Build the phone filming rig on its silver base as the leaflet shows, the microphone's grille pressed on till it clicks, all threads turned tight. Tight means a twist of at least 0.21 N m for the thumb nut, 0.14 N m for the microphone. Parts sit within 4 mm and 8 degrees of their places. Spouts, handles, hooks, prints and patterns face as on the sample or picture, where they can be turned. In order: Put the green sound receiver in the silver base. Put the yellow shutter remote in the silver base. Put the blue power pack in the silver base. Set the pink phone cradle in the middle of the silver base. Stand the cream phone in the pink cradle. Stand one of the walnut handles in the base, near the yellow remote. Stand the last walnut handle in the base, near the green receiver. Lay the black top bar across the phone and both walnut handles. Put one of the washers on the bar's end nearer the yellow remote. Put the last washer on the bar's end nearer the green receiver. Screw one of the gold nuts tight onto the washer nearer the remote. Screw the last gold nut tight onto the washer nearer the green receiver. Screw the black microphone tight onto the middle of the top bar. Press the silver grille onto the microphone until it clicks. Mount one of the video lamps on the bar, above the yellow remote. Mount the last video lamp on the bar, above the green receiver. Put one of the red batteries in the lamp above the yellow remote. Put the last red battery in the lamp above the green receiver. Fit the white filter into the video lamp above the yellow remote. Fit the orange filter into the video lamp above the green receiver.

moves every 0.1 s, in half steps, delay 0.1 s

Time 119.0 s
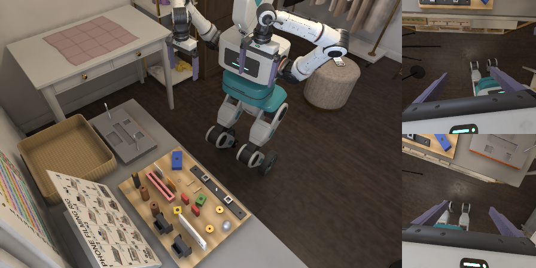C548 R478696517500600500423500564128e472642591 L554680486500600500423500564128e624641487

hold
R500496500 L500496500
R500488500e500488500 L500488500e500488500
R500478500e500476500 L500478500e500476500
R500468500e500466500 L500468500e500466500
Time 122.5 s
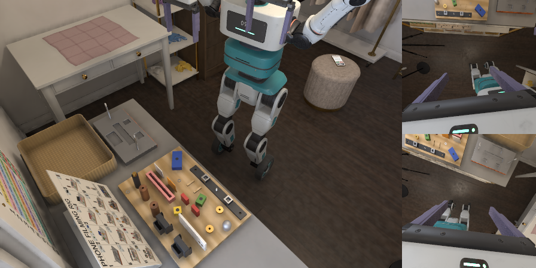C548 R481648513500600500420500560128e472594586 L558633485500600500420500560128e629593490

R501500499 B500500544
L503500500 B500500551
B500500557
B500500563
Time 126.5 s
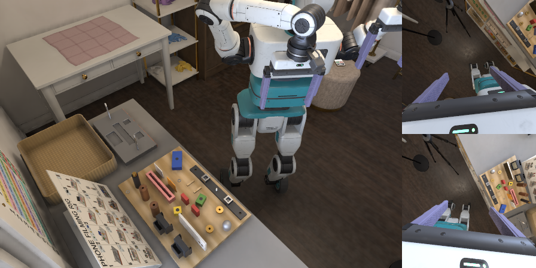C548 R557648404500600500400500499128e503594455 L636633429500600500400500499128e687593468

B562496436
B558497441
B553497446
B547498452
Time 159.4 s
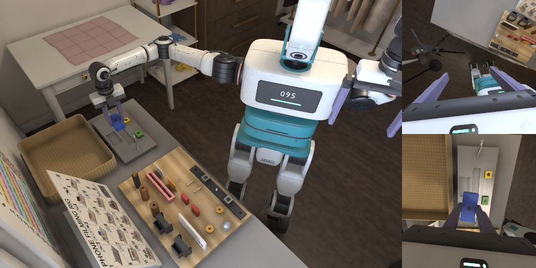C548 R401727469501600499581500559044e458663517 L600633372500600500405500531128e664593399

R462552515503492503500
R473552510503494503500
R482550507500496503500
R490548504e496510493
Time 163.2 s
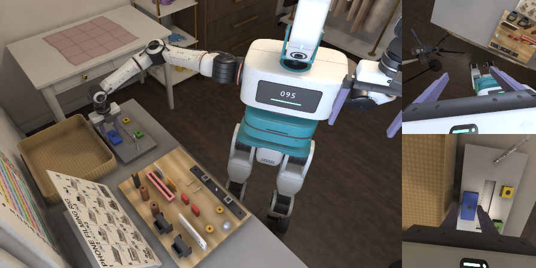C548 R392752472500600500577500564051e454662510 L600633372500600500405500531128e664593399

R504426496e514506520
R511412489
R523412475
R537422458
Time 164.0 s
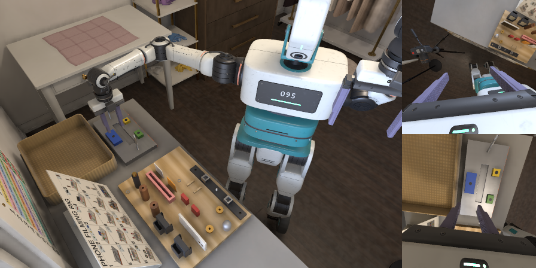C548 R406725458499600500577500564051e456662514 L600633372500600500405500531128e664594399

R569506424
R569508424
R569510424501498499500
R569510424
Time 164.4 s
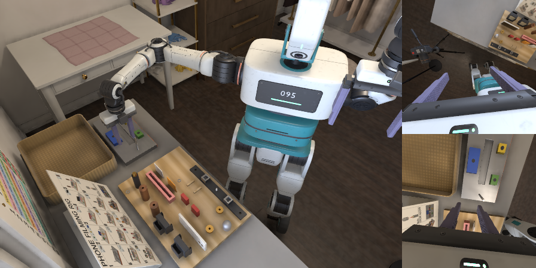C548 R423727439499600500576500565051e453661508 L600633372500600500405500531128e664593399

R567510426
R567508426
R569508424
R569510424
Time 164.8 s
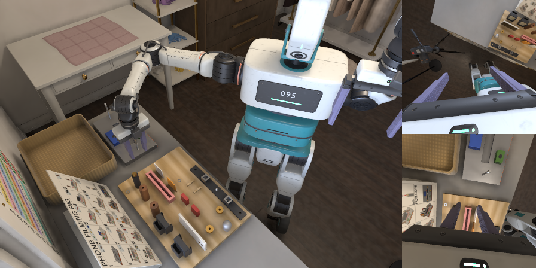C548 R438729423500600501576500565051e447658497 L600633372500600500405500531128e664593399

R565514429499498499500
R559522434
R546532450
R530542468
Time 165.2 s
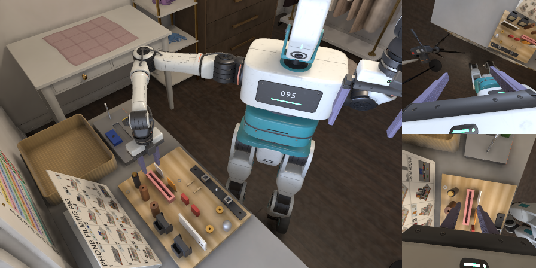C548 R451734409500600501575500566051e444656483 L600633372500600500405500531128e664593399

R514544483
R504538493
R501526499
hold
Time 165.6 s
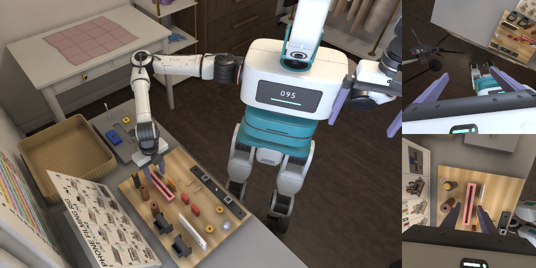C548 R453742407500600500575500566051e443657479 L600633372500600500405500531128e664593399

hold
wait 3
R500500500500500500493
hold
hold
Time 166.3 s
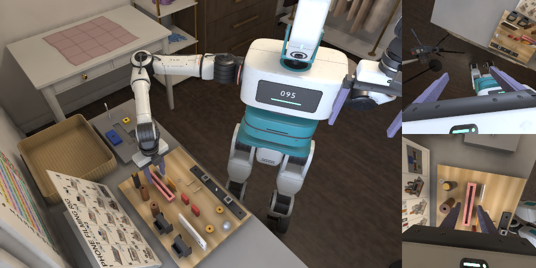C548 R453742407500600500575500566051e443657479 L600633372500600500405500531128e664593399

hold
hold
hold
R499514501
R499526501
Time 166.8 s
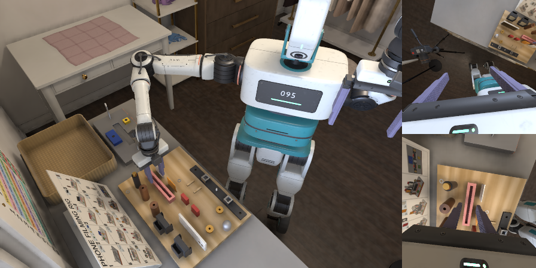C548 R453742407500600500575500566044e443657479 L600633372500600500405500531128e664593399

R500534500
R501536501
R501534501
R500532500
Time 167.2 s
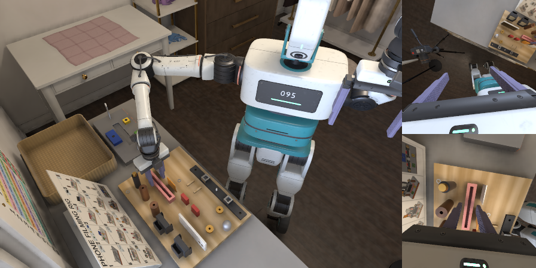C548 R453750407500600500575500566044e443659477 L600633372500600500405500531128e664593399

R500526500e497498489
R500522500
R499512499
hold
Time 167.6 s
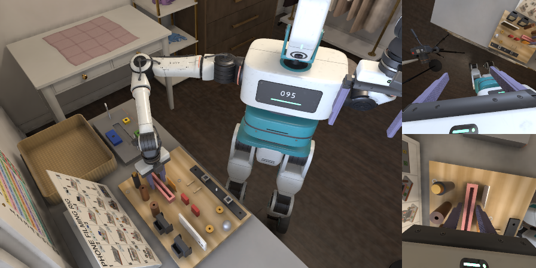C548 R453755407500600500575500566044e443659476 L600633372500600500405500531128e664593399

R500500500
hold
R500500500500500500482
hold
hold
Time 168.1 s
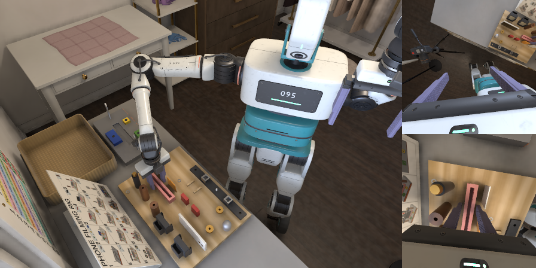C548 R453756407500600500575500566031e443659476 L600633372500600500405500531128e664593399

hold
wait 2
R500486500500500500495
R500468500
R500444500
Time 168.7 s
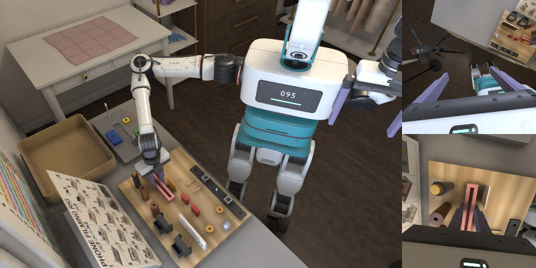C548 R453753407500600500575500566029e443658477 L600633372500600500405500531128e664593399

R500424503
R493408513
R484402524
R473410541
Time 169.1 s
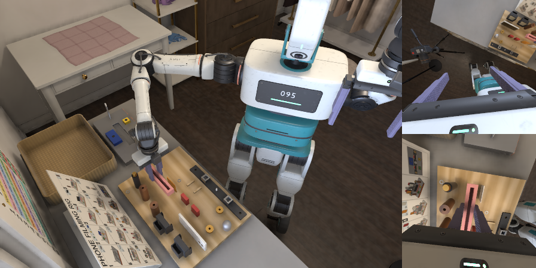C548 R452736409500600500575500566029e444656484 L600633372500600500405500531128e664593399

R461424558
R451444570
R445464581e527522571
R442484587
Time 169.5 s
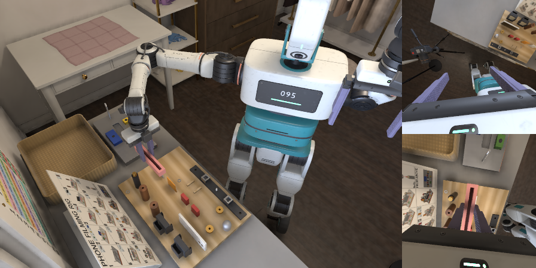C548 R442721422500600500575500566029e448659500 L600633372500600500405500531128e664594399

R440496587501502501500
R438502588
R439504590e533522551
R439504590
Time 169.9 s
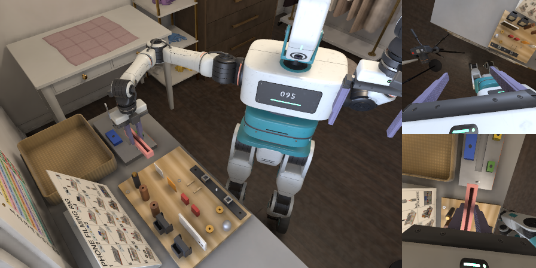C548 R429720442500600500576500565029e456663513 L600633372500600500405500531128e664593399

R438504588
R438504588
R440504587
R444512583501502501500e517506520
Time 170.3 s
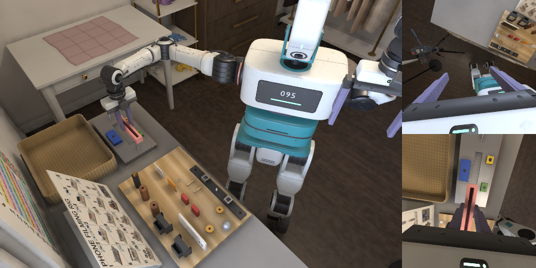C548 R417721459500600500576500565029e460665519 L600633372500600500405500531128e664593399

R448522576e514510514
R455532563e508506509
R463542553e506502506
R473550541e503504503
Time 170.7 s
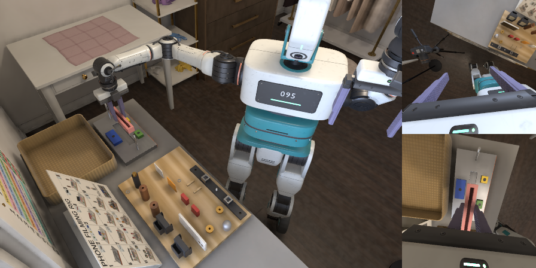C548 R405726477500600500576500565029e464666523 L600633372500600500405500531128e664594399

R480552528e506508503
R486550520
R491548514
R496546507
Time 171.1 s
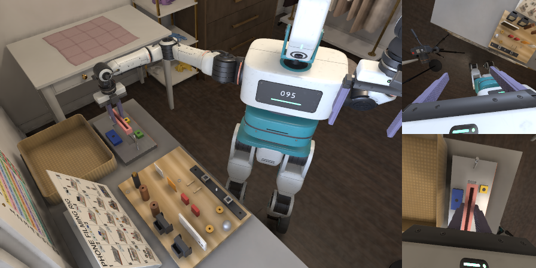C548 R400738483500600500576500565029e464667523 L600633372500600500405500531128e664593399

R496542504
R499538501
R500536500e500514497
R500532500e500514497
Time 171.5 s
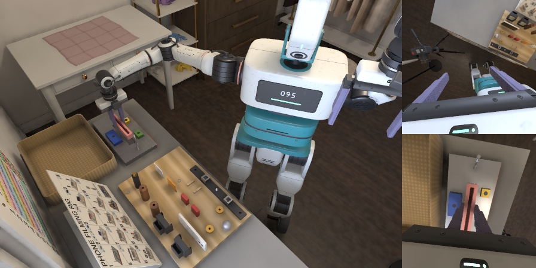C548 R400747484500600500576500565029e463669522 L600633372500600500405500531128e664593399

R500528500
R500516500
hold
hold
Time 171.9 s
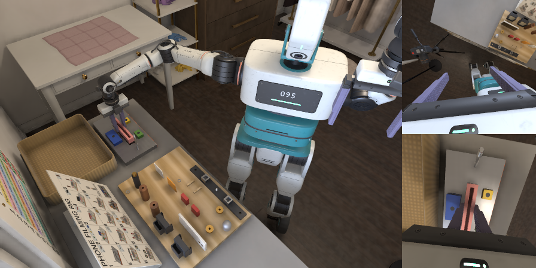C548 R400752484500600500576500565029e463669522 L600633372500600500405500531128e664593399

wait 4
R500502500
R501506499
R501508499499500501500
R500510500
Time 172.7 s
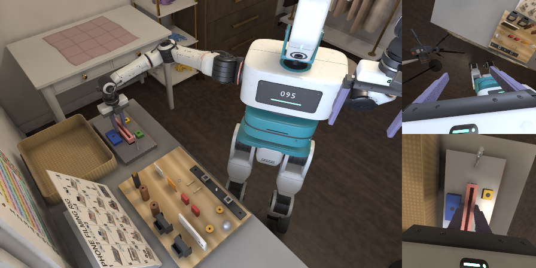C548 R400753484500600500576500565029e463670522 L600633372500600500405500531128e664593399

R500510500
R500510500
R500510500
R500510500
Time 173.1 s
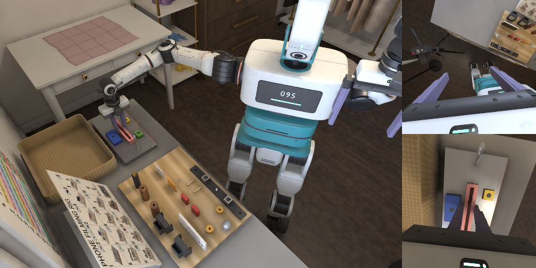C548 R400755484499600500576501565029e463670522 L600633372500600500405500531128e664593399

R500506500
R500502500
hold
hold
R500502500500500500510
R500502500500500500507
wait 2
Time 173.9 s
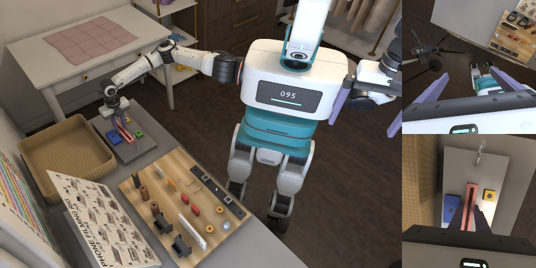C548 R400756484499600500576501565029e463670521 L600633372500600500405500531128e664593399

hold
hold
R500490500
R500476500
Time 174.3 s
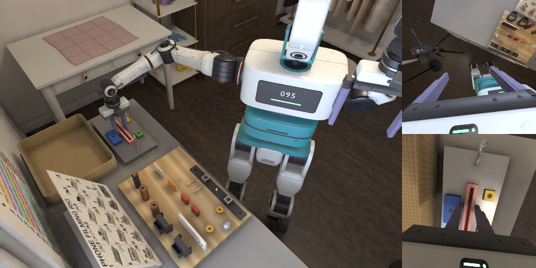C548 R400756484499600500576501565036e463670521 L600633372500600500405500531128e664593399

R500456500
R501436499e506494509
R504418493e504492507
R512406483e501490504
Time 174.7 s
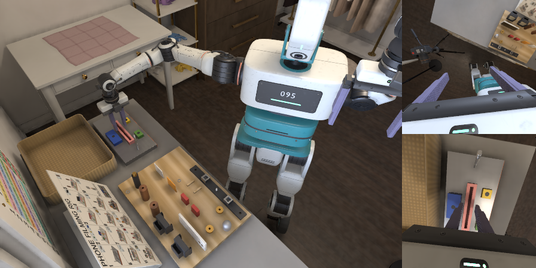C548 R400745484499600500576501565036e464668523 L600633372500600500405500531128e664594399

R524408468e500486503
R537422447e493488496
R548442428e490496490
R555466419e486496486
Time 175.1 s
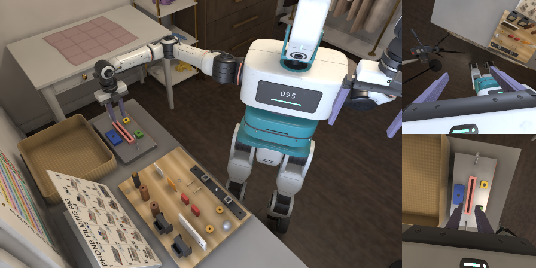C548 R406726475499600500576501565036e464666523 L600633372500600500405500531128e664593399

R559484414e483492483
R562498412e479496476
R561502410e474498467
R561504410
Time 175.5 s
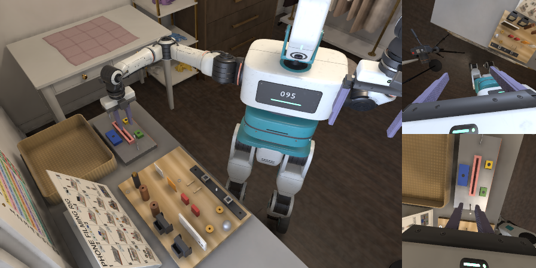C548 R419723456499600500576501565036e459665518 L600633372500600500405500531128e664593399

R562506412
R562504412
R562504412
R561504410
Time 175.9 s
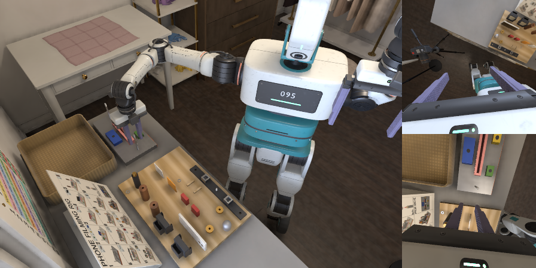C548 R433724436499600500576501565036e452661507 L600633372500600500405500531128e664593399

R561504410
R561502410
R562502412499498499500
R562504412
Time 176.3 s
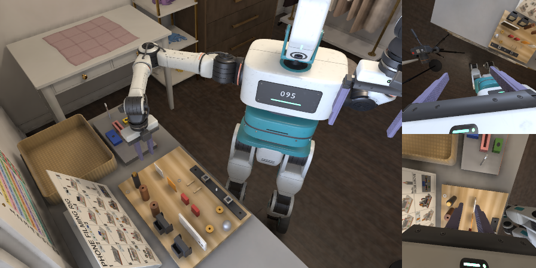C548 R445725419499600500576501565036e446657494 L600633372500600500405500531128e664593399

R559504412499500499500e487478406
R561504410e493474398
R561502410
R560502413
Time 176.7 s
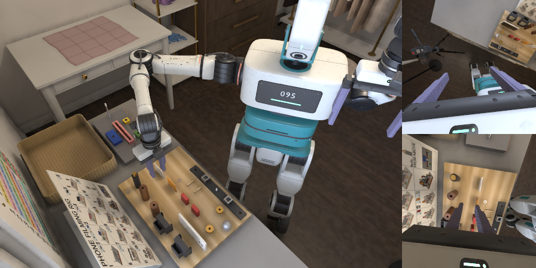C548 R460726397500600500576500565036e443651467 L600633372500600500405500531128e664594399

R560504413
R561504410
R561504410
R562504412
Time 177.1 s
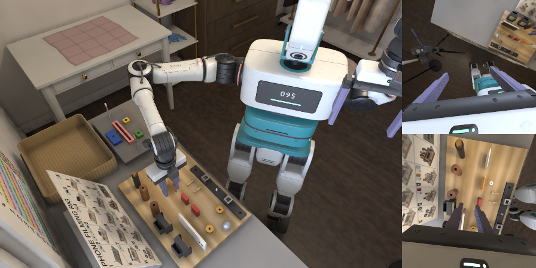C548 R474727377500600500576500565036e448650444 L600633372500600500405500531128e664594399

R559506414
R556512417
R546524433
R530540457e532512452
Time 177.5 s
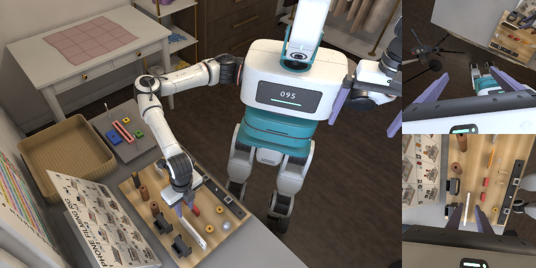C548 R487729359500600500576500565036e458651425 L600633372500600500405500531128e664594399

R514546478
R504542490
R500530497
R500512500500498500500
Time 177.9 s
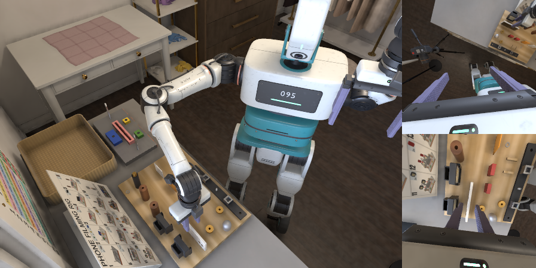C548 R490738354500600500576500565036e461654422 L600633372500600500405500531128e664593399

hold
hold
hold
hold
R500512500500500500485
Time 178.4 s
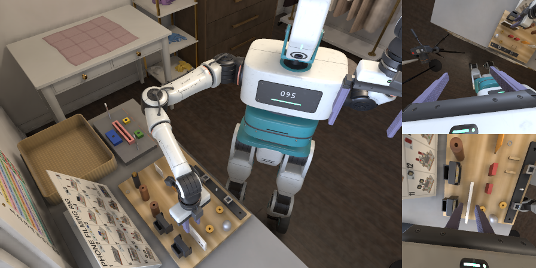C548 R490739355500600500575500566036e461654421 L600633372500600500405500531128e664593399

R500524500
R501528501
R501526501
R499526501
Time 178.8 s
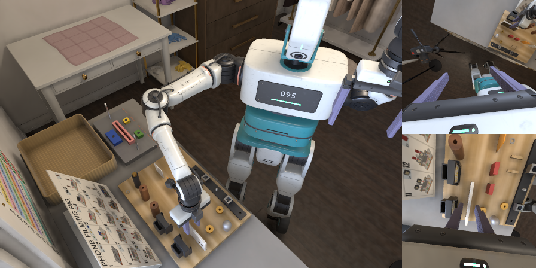C548 R490744355500600500575500566028e461657421 L600633372500600500405500531128e664593399

R499526501
R500524500
R500520500
hold
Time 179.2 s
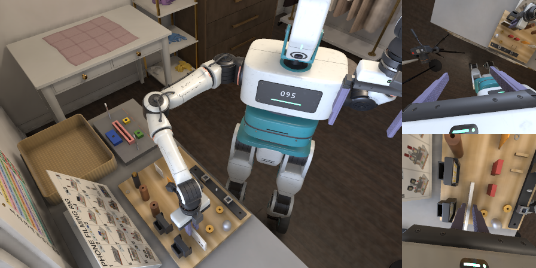C548 R490749355500600500575500566021e462660420 L600633372500600500405500531128e664593399

R500504500
hold
hold
R500500500500500500486
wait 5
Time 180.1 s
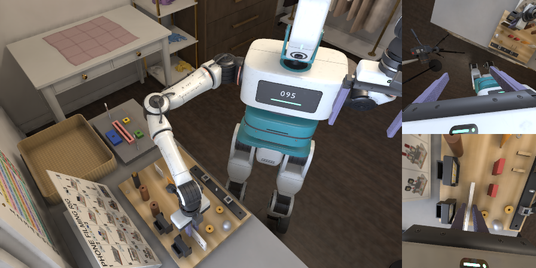C548 R490750355500600500575500566021e462660420 L600633372500600500405500531128e664593399

hold
hold
R500500500500500500497
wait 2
R500486500
R500472500
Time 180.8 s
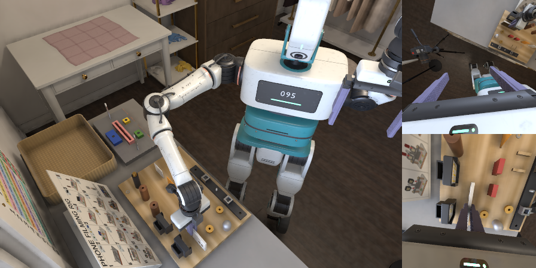C548 R490750355500600500575500566008e462659421 L600633372500600500405500531128e664593399

R500458500
R496448507
R481438527
R467436549
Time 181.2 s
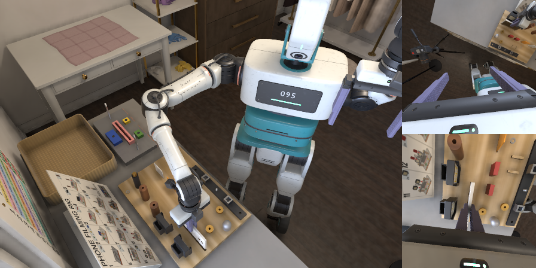C548 R489740356500600500575500566008e458654424 L600633372500600500405500531128e664593399

R451450570
R444468583
R440478587
R440478587e465488599
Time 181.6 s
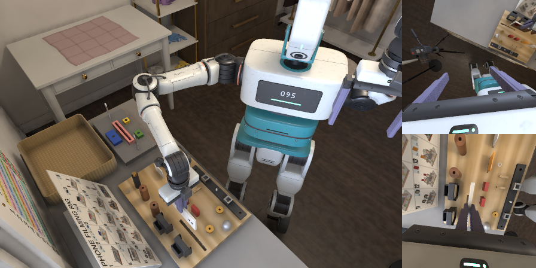C548 R478730372500600500575500566008e448651443 L600633372500600500405500531128e664593399

R441478588
R442478587
R440478587
R440478587
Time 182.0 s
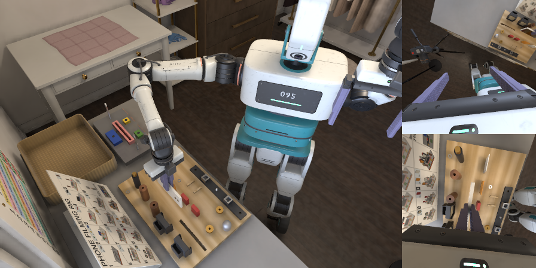C548 R465726391500600500575500566008e443651466 L600633372500600500405500531128e664594399

R440478587500502500500
R440476587
R441476588
R441478586503500500500
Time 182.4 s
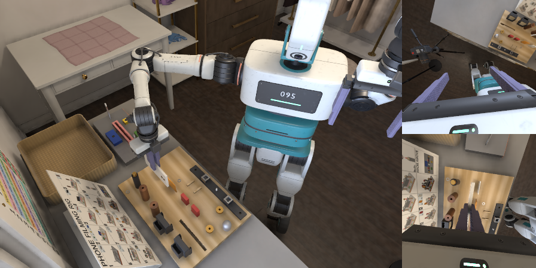C548 R451721410500600499576501565008e445656489 L600633372500600500405500531128e664594399

R441478586
R440478587
R440478587
R440476587e529524556
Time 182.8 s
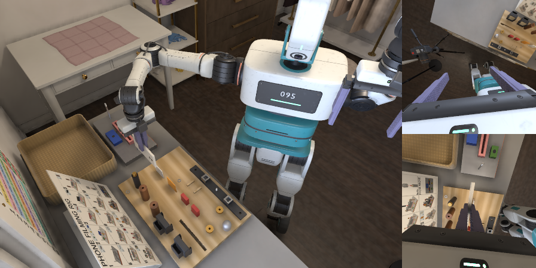C548 R438716429500600499576500565008e451661505 L600633372500600500405500531128e664594399

R440476587
R441480586e529510547
R441480586e525486540
R441478586e526470541
